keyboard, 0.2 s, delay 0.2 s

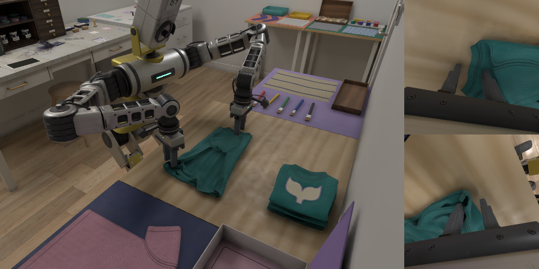R -103 631 780, 0 100 -1, -59 0 81, 32. L 155 645 996, -3 100 -4, -51 -5 -86, 40. Base. Camera 660, 0 56 83, 100 -1 0

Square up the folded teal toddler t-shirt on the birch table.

R> x6
